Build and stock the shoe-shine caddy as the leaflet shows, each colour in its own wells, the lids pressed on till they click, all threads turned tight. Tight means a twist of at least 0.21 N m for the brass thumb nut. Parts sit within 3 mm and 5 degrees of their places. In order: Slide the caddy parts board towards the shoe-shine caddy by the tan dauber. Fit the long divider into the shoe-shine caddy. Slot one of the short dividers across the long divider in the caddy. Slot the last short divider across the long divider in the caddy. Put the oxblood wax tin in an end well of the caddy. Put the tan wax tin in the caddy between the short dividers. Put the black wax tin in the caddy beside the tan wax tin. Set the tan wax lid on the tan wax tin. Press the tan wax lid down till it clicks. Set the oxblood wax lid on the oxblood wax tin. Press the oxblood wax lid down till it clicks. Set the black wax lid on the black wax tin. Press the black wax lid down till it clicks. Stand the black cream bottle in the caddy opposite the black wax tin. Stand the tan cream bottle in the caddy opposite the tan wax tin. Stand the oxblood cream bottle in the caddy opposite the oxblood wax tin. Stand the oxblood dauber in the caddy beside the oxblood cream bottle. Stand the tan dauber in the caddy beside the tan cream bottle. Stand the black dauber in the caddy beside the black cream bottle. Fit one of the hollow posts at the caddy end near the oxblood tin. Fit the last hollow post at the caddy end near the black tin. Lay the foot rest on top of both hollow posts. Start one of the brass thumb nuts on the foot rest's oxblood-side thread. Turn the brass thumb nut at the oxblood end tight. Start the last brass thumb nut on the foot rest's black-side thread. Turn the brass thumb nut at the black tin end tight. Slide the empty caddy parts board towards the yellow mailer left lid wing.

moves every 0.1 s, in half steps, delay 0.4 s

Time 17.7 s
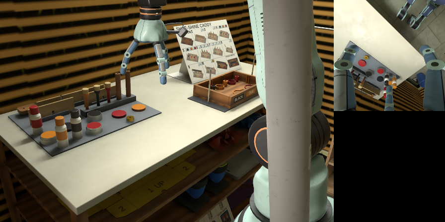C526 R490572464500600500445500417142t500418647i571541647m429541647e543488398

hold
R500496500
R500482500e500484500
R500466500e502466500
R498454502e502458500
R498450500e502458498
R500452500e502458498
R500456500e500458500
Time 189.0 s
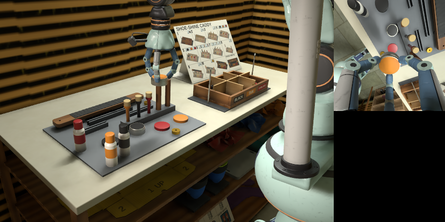C526 R498583489499600500519500598047t500469647i527516646m472516646e561471454

R577500573502520498500
R578500575500522498500
R576502575500522498500
R576502575500520498500
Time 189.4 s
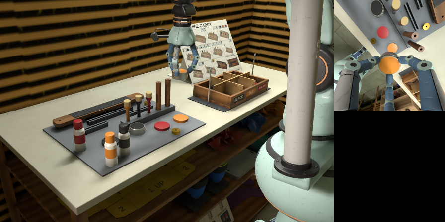C526 R515583505499600500535500594047t500469647i527516646m472516646e568470457

R578500575502520498500
R578502575502522498500
R576502575500522498500
R576502575500520498500
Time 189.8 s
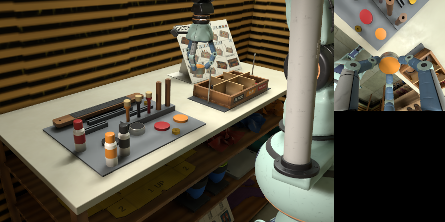C526 R533583522500600500550500587047t500469647i527516646m472516646e571470461

R578504577502520498500
R578508575502522498500
R577516573500522500500
R575522573500520500500
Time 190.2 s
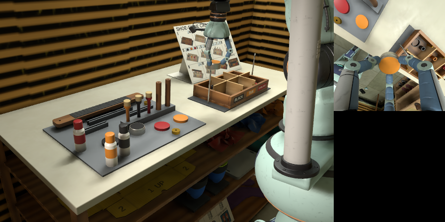C526 R550584538500600500563500578047t500469647i527516646m472516646e574472468

R571532572502520498500
R569544569502522498500
R561556560502520498500
R553566550500520498500
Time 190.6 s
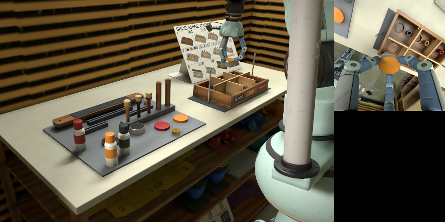C526 R565585552500600500573500568047t500469647i527516646m472516646e578477480

R537570536500518498500
R524568523502516498500
R512560513502512500500
R507550506502508500500
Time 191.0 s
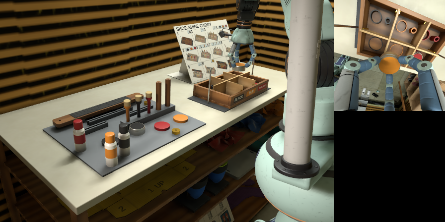C526 R582597568500600500584500554047t500469647i527516646m472516646e582485493

R504536503
R500524500
R498512500
hold
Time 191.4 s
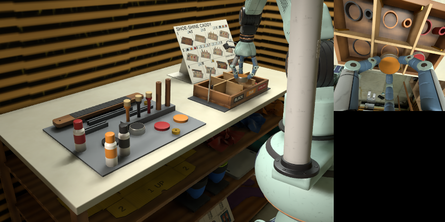C526 R587611573501600500590500544047t500469647i527516646m472516646e585495503

Ri493496498m506495498
hold
hold
hold
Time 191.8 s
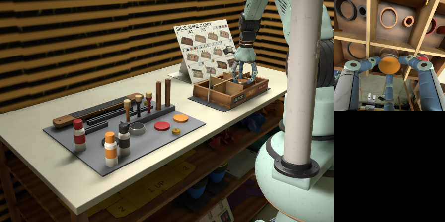C526 R587615573501600500590499544047t500469647i527516646m472516646e585497505

R500500500
R500502500
R498502500498502500500
R498504500
R500508500
R500510500
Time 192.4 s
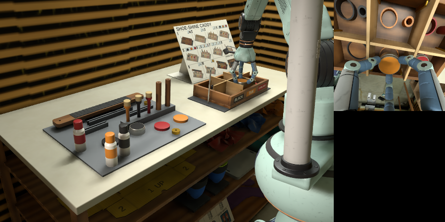C526 R587615573501600501590499544047t500469647i527516646m472515646e585497505

R500510500
R500510500
R500510500
hold
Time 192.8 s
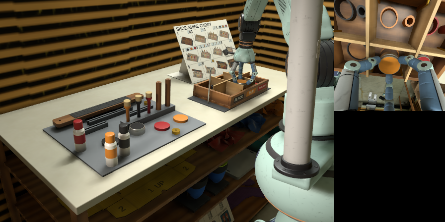C526 R587617573501600500590499543047t500469647i527516646m472515646e584498506

R500502500i493495498m507496498
R500502500t500503499i497498499m504498499
Rt500501500i499500500m500499500
Rt500498500i502501500m498501500
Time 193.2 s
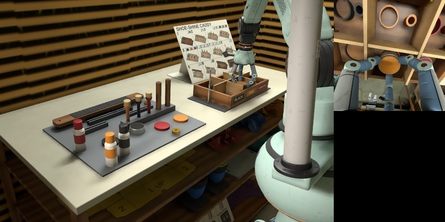C526 R587619573501600500590499543047t500469647i527516646m472515646e584499507

Rt500497500i503502500m497501500
Rm498501500
Rt500498500m499501500
hold
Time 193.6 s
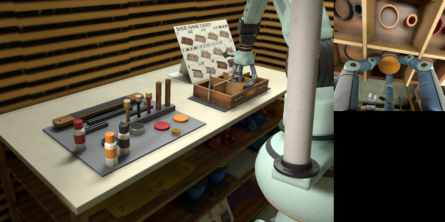C526 R587619573501600500590499543048t500468647i528516647m472516646e584500507

Rt500499500
Rt500499500
hold
Rt500499500
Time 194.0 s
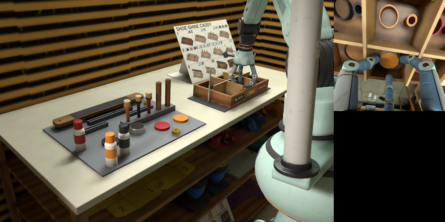C526 R587619573501600500590499543054t500466647i530518647m469517646e584500507

hold
Rt500499500
R500490500
R500472498
R497458493500498498500t500495500i504502500m496502500
R493450486500494498500m496503500
R481454465500488500500
R465462440500478500500t500499500
